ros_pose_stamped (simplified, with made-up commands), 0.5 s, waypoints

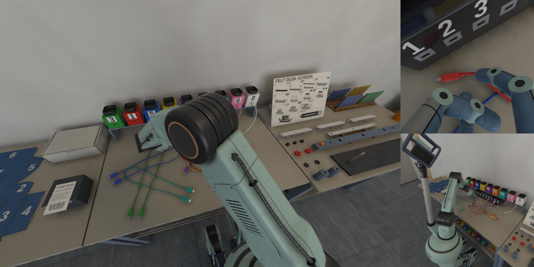R 564 264 42, 59 -22 -78, -74 -53 -41, 32, tips 0 28 102, 19 10 146, -21 10 146. Base. Camera 59 192 644, 64 -16 -75, -24 -97 0
pose: {position: {x: 0.5640, y: 0.2636, z: 0.0419}, orientation: {x: -0.810, y: 0.482, z: -0.328, w: 0.059}}
gripper: {position: 0.0320}
thumb: {thumb_x: 0.0000, thumb_y: 0.0280, thumb_z: 0.1019}
index: {index_x: 0.0186, index_y: 0.0098, index_z: 0.1463}
middle: {middle_x: -0.0207, middle_y: 0.0099, middle_z: 0.1456}
base: {forward: 0.0000, left: 0.0000, turn_left: 0.000}

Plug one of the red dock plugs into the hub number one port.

pose: {position: {x: 0.5627, y: 0.2619, z: 0.0508}, orientation: {x: -0.920, y: 0.233, z: -0.265, w: 0.172}}
gripper: {position: 0.0308}
thumb: {thumb_x: 0.0000, thumb_y: 0.0279, thumb_z: 0.1015}
index: {index_x: 0.0191, index_y: 0.0101, index_z: 0.1461}
middle: {middle_x: -0.0182, middle_y: 0.0099, middle_z: 0.1466}
base: {forward: 0.0000, left: 0.0001, turn_left: 0.000}
